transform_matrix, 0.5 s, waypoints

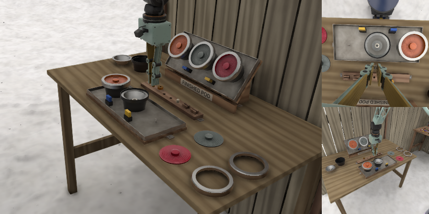R 873 -84 124, 3 0 -100, 11 99 0, 12. Base. Camera 106 -1147 679, 54 70 -46, 81 -59 5
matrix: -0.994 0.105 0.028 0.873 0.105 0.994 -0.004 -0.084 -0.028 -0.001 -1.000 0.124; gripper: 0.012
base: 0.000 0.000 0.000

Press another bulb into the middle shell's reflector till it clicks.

matrix: -0.995 0.105 0.000 0.788 0.105 0.995 -0.002 -0.079 0.000 -0.002 -1.000 0.123; gripper: 0.000
